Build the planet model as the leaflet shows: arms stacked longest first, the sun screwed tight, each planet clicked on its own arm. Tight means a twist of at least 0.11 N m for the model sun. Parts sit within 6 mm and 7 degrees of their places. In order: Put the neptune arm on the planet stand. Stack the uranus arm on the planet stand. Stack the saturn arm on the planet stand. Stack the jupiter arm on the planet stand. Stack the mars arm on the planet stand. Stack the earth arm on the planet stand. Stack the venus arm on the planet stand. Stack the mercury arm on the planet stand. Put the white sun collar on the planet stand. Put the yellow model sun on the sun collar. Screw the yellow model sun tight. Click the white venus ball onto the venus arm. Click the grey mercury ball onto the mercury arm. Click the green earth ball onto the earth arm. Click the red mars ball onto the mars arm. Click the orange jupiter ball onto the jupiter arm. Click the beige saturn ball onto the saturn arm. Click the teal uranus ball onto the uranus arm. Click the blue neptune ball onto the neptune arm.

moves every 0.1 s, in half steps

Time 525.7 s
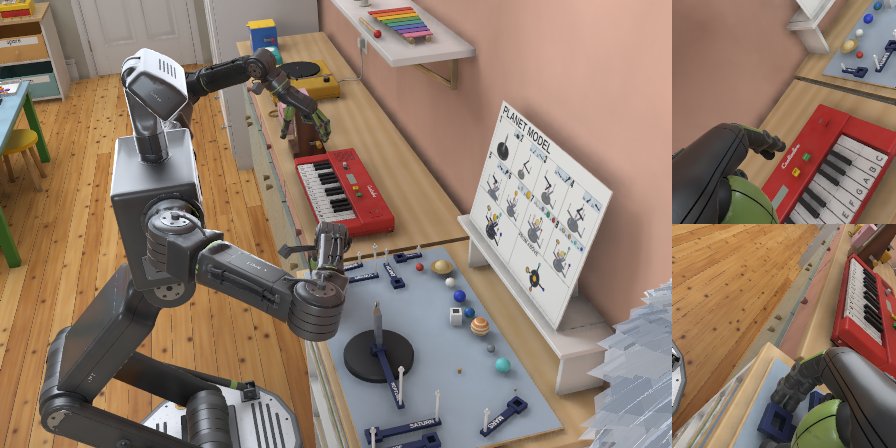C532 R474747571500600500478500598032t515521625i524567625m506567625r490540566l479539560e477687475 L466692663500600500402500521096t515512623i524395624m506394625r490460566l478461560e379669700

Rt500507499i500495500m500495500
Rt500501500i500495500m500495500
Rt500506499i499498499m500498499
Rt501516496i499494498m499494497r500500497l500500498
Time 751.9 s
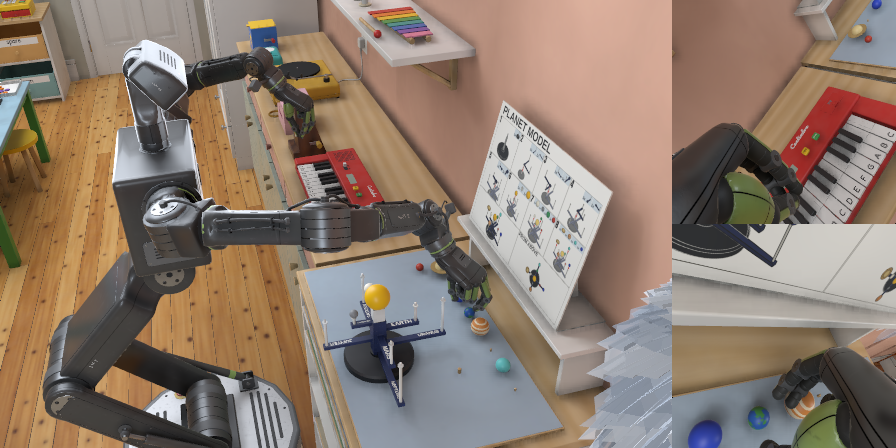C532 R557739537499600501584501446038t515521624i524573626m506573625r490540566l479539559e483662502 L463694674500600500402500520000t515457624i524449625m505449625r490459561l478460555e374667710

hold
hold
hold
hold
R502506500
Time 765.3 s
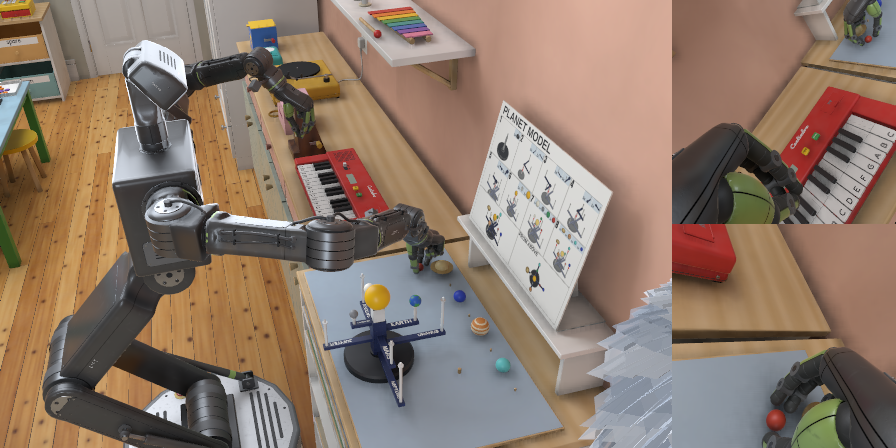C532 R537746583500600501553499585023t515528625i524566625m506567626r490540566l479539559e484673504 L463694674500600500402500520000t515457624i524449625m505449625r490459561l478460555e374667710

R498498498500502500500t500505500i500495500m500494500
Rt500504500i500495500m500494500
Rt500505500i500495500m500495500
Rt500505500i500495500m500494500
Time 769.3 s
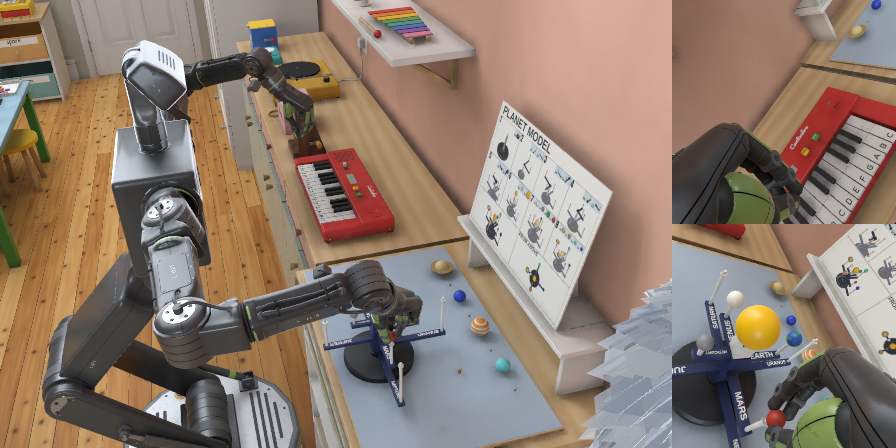C532 R511712485500600501554499584010t515534624i524560626m506559625r490543556l478542551e428672448 L463694674500600500402500520000t515457624i524449625m505449625r490459561l478460555e374667710

hold
hold
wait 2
R501498504
hold
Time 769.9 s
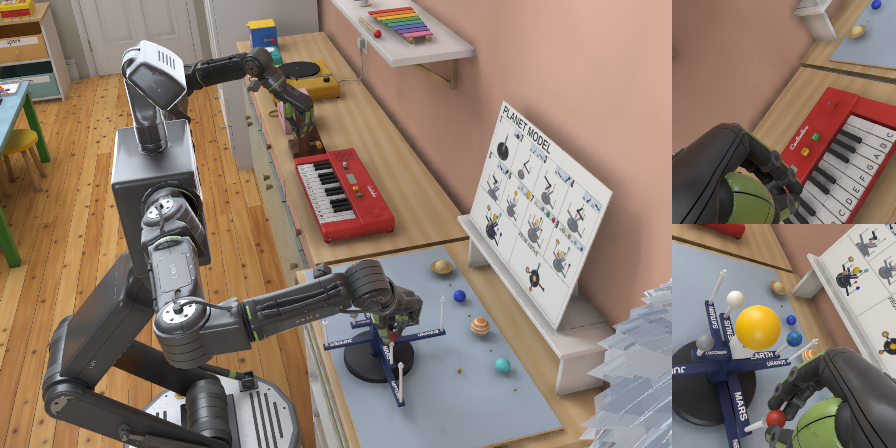C532 R511712485500600501554499584010t515534624i524560626m506559625r490543556l478542551e428672448 L463694674500600500402500520000t515457624i524449625m505449625r490459561l478460555e374667710

hold
hold
R500500502
R500502502
R500504502
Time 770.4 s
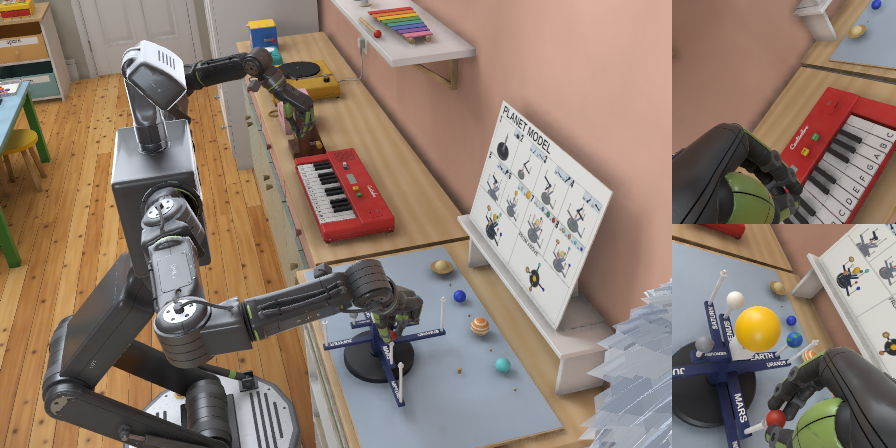C532 R511712485500600501554499584010t515534624i524560626m506559625r490543556l478542551e429672448 L463694674500600500402500520000t515457624i524449625m505449625r490459561l478460555e374667710

R500506502
R500506500
R498506500t502514495i498491497m500495498
hold
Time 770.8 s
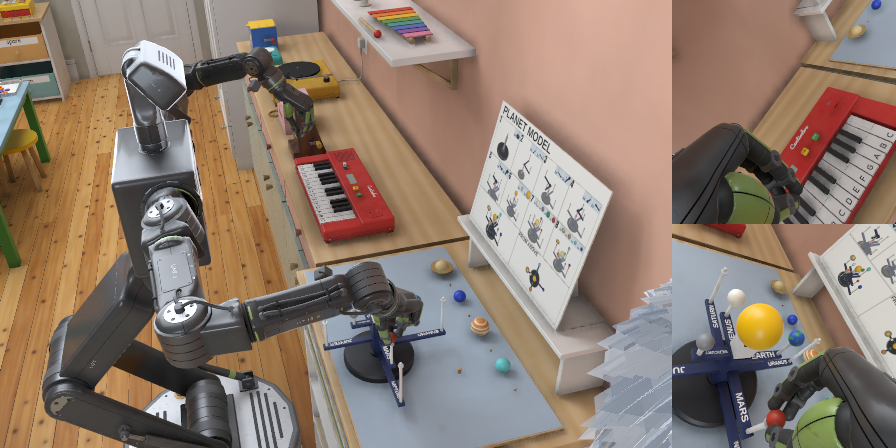C532 R511714485500600501554499584010t515534624i524560626m506559625r490543556l478542551e428672448 L463694674500600500402500520000t515457624i524449625m505449625r490459561l478460555e374667710

hold
hold
R500502500
R500506500t503521492i498488495m500491496
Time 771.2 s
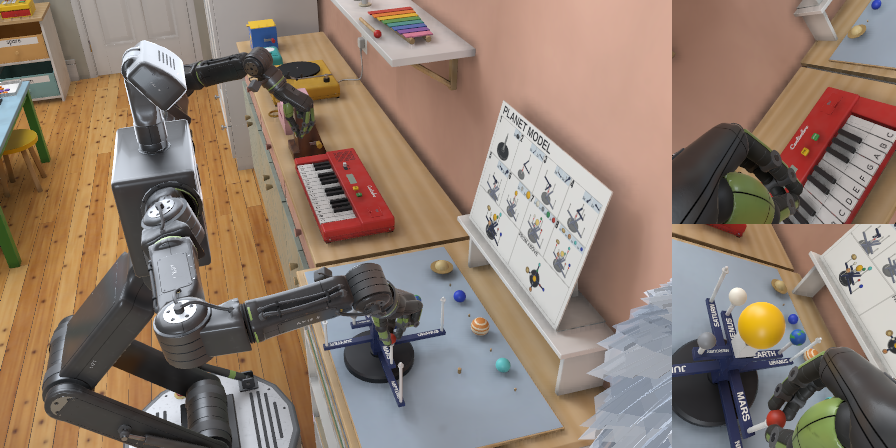C532 R511714485500600501554499584010t515535624i524560626m506559625r490543556l478542551e428672448 L463694674500600500402500520000t515457624i524449625m505449625r490459561l478460555e374667710

R500510502t503526489i497485494m500489495
R500516502t504527489m500488495
R500520502t504528488i497485494
R500524500
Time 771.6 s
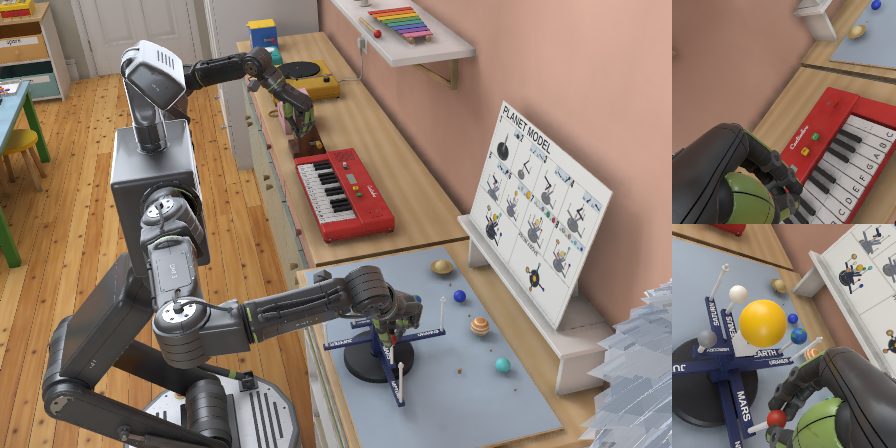C532 R511715485501600501555499584009t514534624i523559625m506559625r490543556l478542551e428672448 L463694674500600500402500520000t515457624i524449625m505449625r490459561l478460555e374667710

hold
R498520500i498486495m499488494
R498512500
R498504500
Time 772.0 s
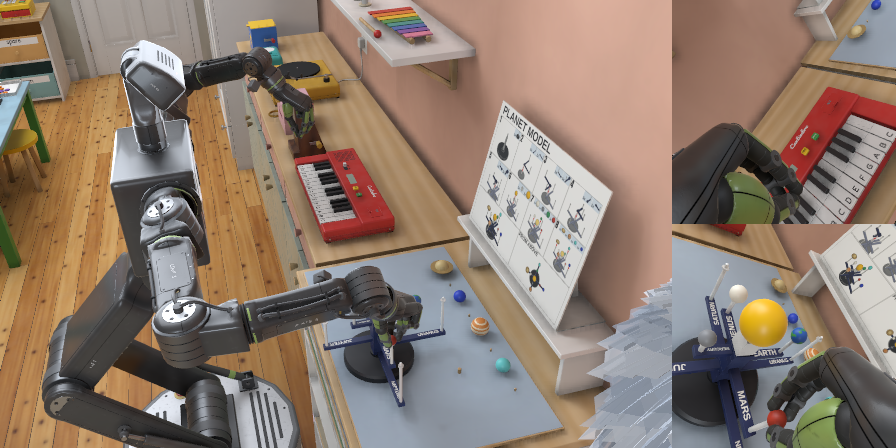C532 R511715485501600501555499584009t514535624i525559625m505559625r490543556l478542551e428673448 L463694674500600500402500520000t515457624i524449625m505449625r490459561l478460555e374667710

R500496500
R500492502
R500492502
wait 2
Rt502514495i498493497m500494497
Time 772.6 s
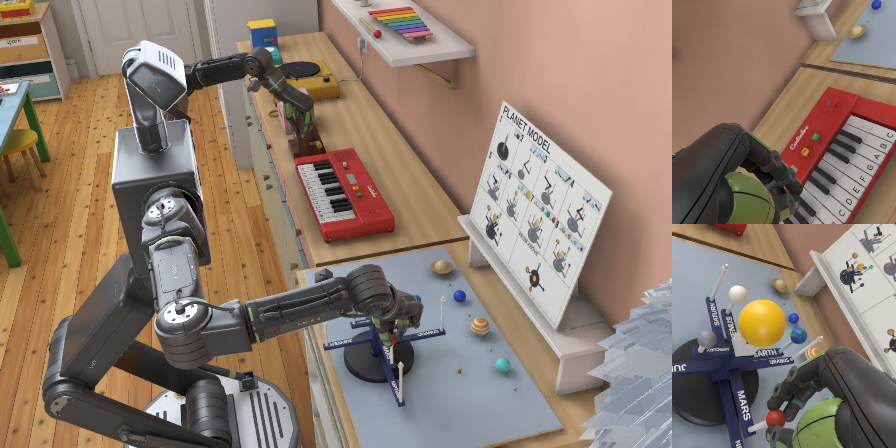C532 R511715485500600501554499584009t514535624i525559625m505559625r490543556l478542551e428672448 L463694674500600500402500520000t515457624i524449625m505449625r490459561l478460555e374667710

Rt500499500i500499500m500499500
Rt500498500i500502500m500502500
Rt500496500i500504500m500504500
Rt500490500i500510500m500511500r500499502l500499501
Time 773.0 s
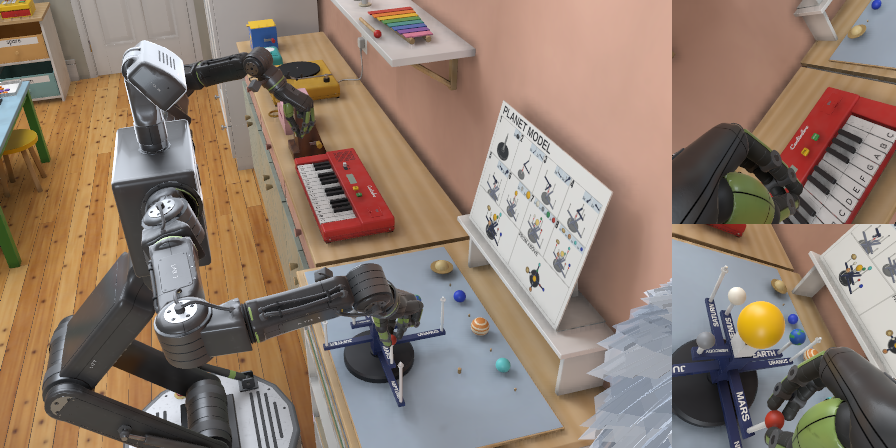C532 R511714486500600501554499584013t514532624i525560626m505560625r490543556l478542551e428672448 L463694674500600500402500520000t515457624i524449625m505449625r490459561l478460555e374667710

Rt501490500i499510500r500497503l501497503
Ri499507500m501507500r500498506l501498505
Rt500498500r500499504
Rr500500503l500500502
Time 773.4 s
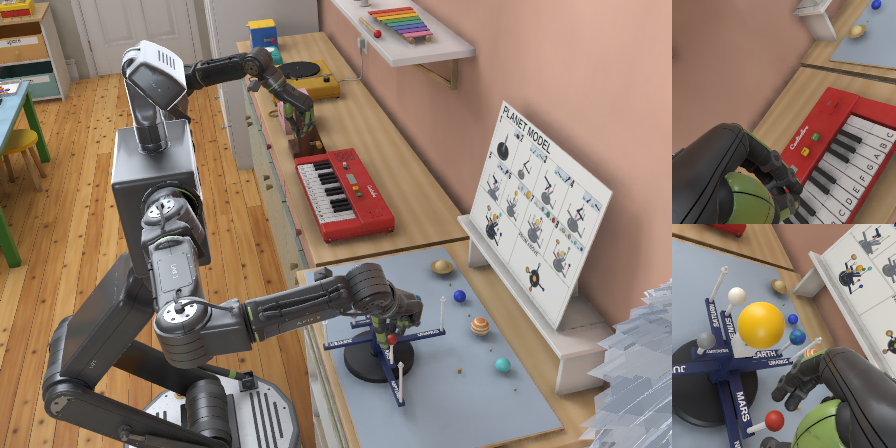C532 R511714486500600501554499584033t515523624i524571625m506570625r490540561l479539555e428672448 L463694674500600500402500520000t515457624i524449625m505449625r490459561l478460555e374667710

Rr500500502l500500502
R498488500r500500502
R498466500r500500502
R500446500r500500502l500500502
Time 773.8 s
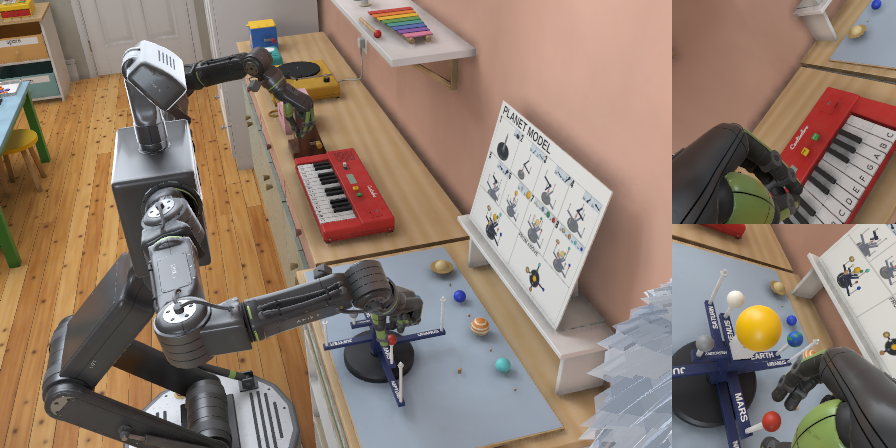C532 R511711485500600501554499584032t515523624i524571625m506570625r490540563l478539557e428672448 L463694674500600500402500520000t515457624i524449625m505449625r490459561l478460555e374667710

R500436502r500500502
R500438502r500500502
R500444502l501500501
R500460500
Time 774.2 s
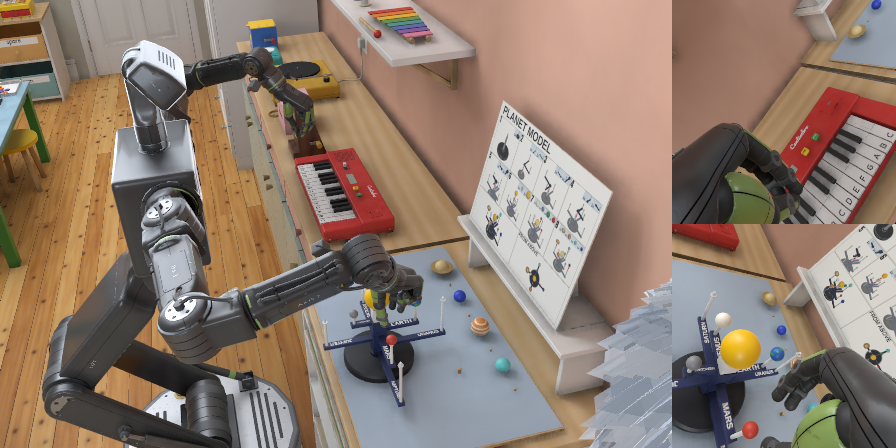C532 R511698485500600501554499584032t515523624i524571625m506570625r490540566l478539559e431671449 L463694674500600500402500520000t515457624i524449625m505449625r490459561l478460555e374667710

hold
hold
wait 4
R498500502
hold
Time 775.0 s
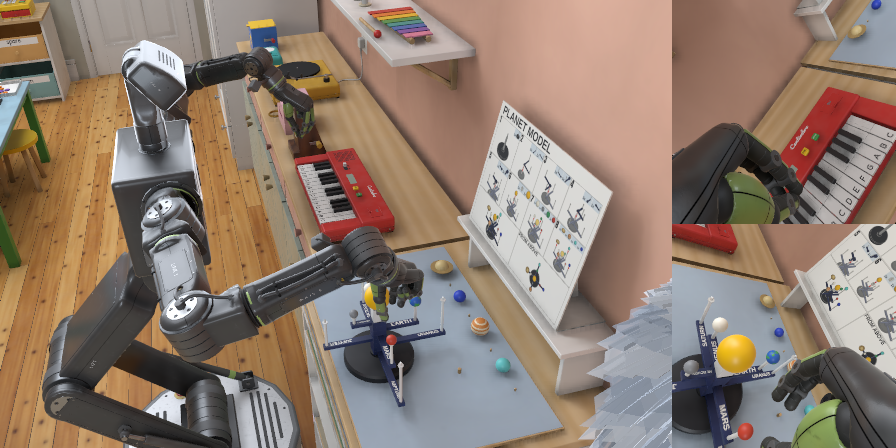C532 R511696485500600501554499584032t515523624i524571625m506570625r490540566l479539559e431670449 L463694674500600500402500520000t515457624i524449625m505449625r490459561l478460555e374667710

hold
hold
B500500505
B500500518
B500500535
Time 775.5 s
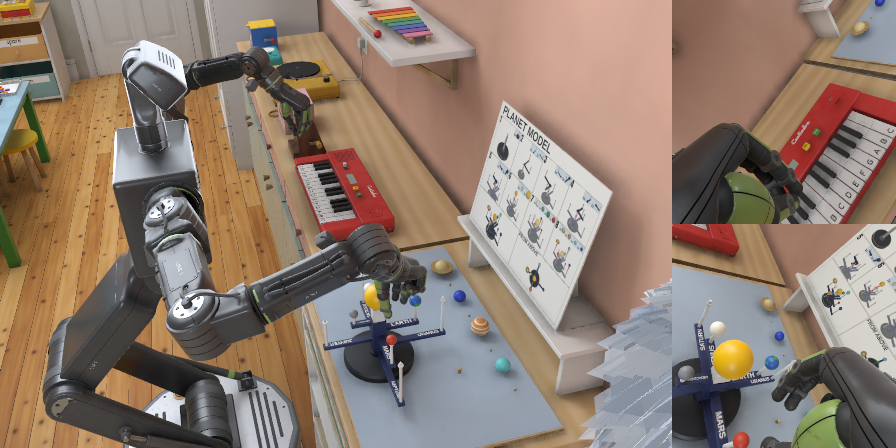C532 R514697490500600501551499586032t515523624i524571625m506570625r490540566l479539559e434670450 L460694676500600500401500517000t515457624i524449625m505449625r490459561l478460555e371667710

B500500550
B500500560
B500500562
B500500558
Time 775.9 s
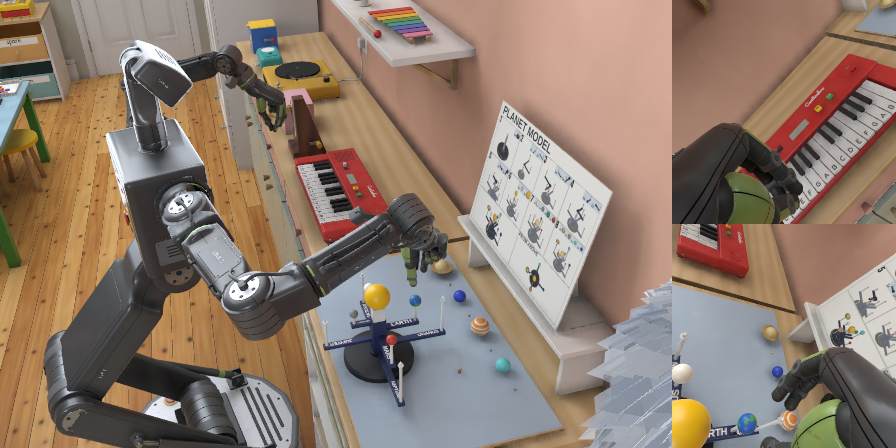C532 R527696514500600501536499593032t515523624i524571625m506570625r490540566l479539559e454670460 L441694688500600500400500499000t515457624i524449625m505449625r490459561l478460555e349667706

B500500546
B500500530
hold
hold
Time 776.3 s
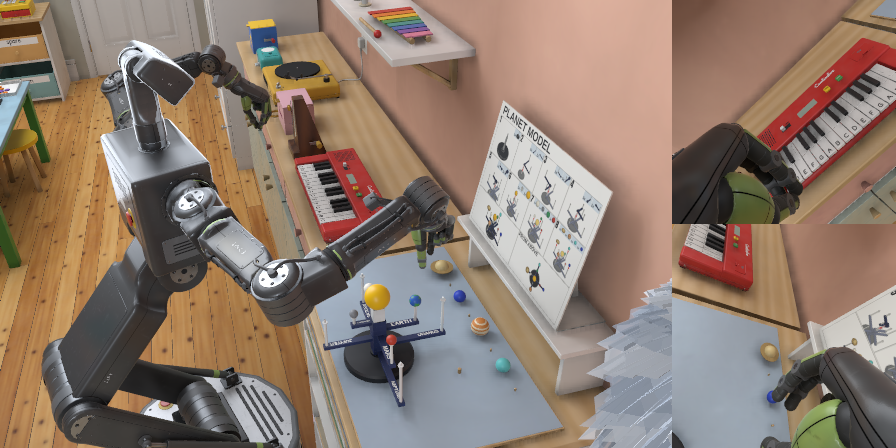C532 R531696524500600501529499596032t515523624i524571625m506570625r490540566l479539559e465670467 L432694692500600500400500492000t515457624i524449625m505449625r490459561l478460555e336667701

R503502499500504500500t500499500i500501500m500501500 B500500500
R516516500500528500500t500490500i500510500m500510500
R532530499500554500500
R540536497500568500500
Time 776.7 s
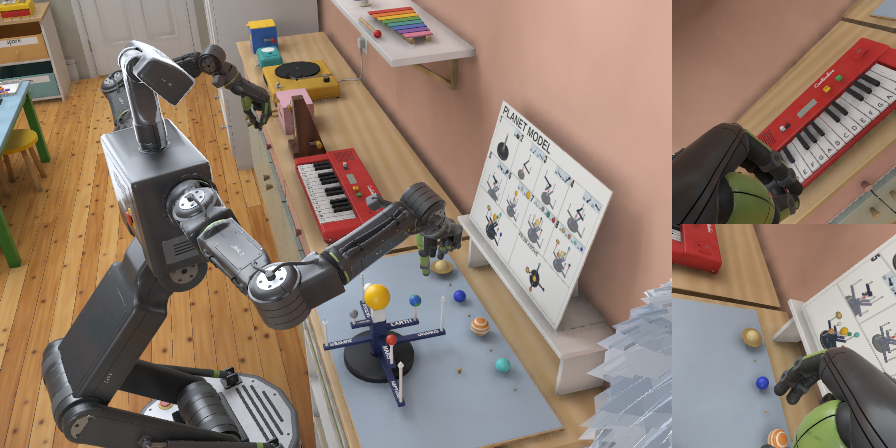C532 R536701524499600501553500585049t515515624i524579626m506579625r490540566l479539559e464671466 L432694692500600500400500492000t515457624i524449625m505449625r490459561l478460555e336667702

R542538498500570500500
R542538498501572498500
R542538498499572497500
R541538500498572499500
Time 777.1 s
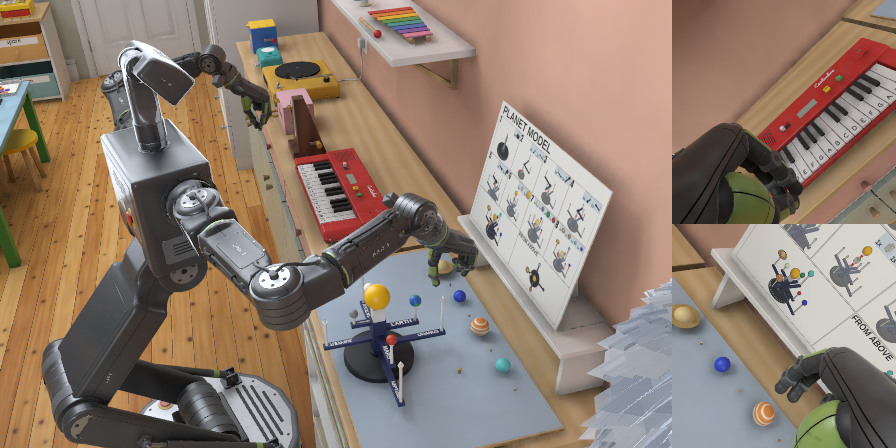C532 R545710524500600501589500546052t515513624i524581625m506580625r490540566l479539559e464672466 L432694692500600500400500492000t515457624i524449625m505449625r490459561l478460555e337667702

R541538500500572500500
R539540499500574500500
R538542498498574499500
R535544499498572499500e545492538
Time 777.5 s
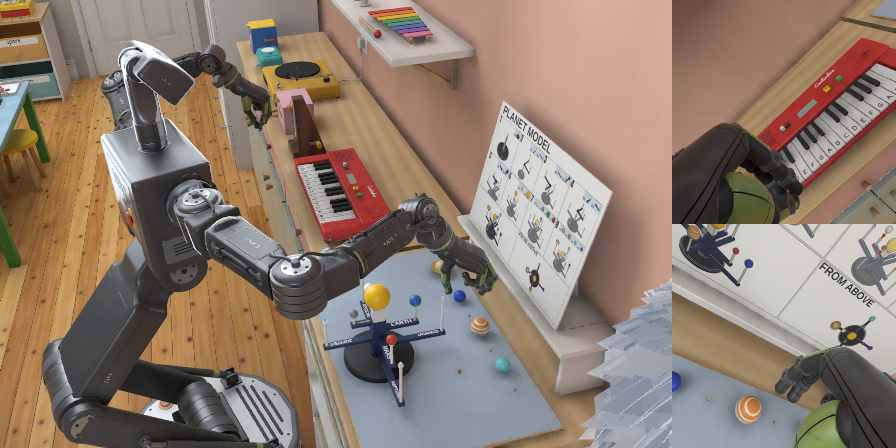C532 R554719523499600501600501494052t515513624i524581625m506580625r490540566l479539559e472671472 L432694692500600500400500492000t515457624i524449625m505449625r490459561l478460555e337667702

R533546498498572499500e549494545
R530546498500574500500e552498551
R523550499500574500500e553500558
R516552500498570499500
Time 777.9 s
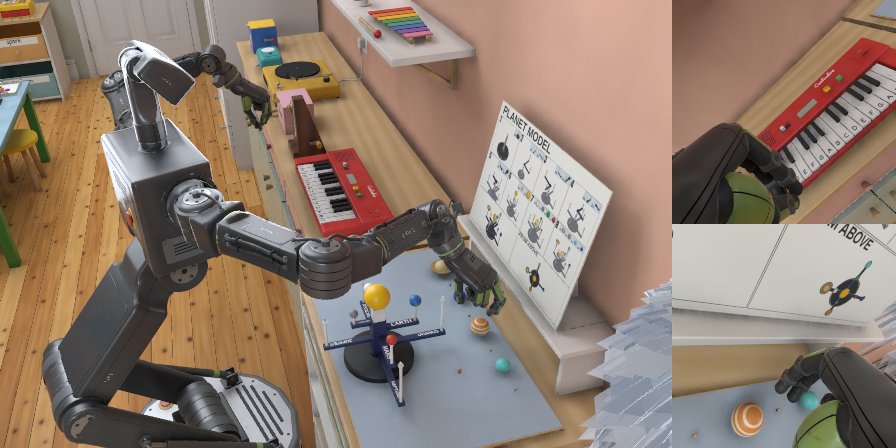C532 R560730523499600501583502444052t515513624i524581625m506580625r490540566l479539559e483670483 L432694692500600500400500492000t515457624i524449625m505449625r490459561l478460555e336667701

R510548499498562499500
R504530500501538498500
R500508500501514498500
hold
